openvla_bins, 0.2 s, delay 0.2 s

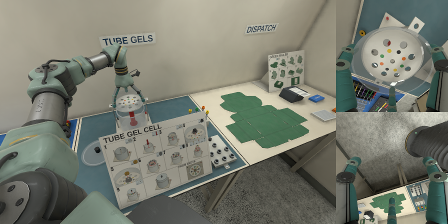R 541 215 57, 0 76 65, -84 -35 41, 142, tips 0 -82 147, 71 41 147, -71 41 147. L -218 -73 760, 0 76 65, 98 13 -15, 142, tips 0 87 143, 74 -42 143, -73 -41 144. Base. Head 33 40. Camera 1502, 0 -76 -65

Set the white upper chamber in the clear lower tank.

128 128 128 128 128 128 255 128 128 128 128 128 128 128 128 128 128 129 129 128 128 128 250 128 128 128 128 128 128 127 128 128 128 128 128 128 128
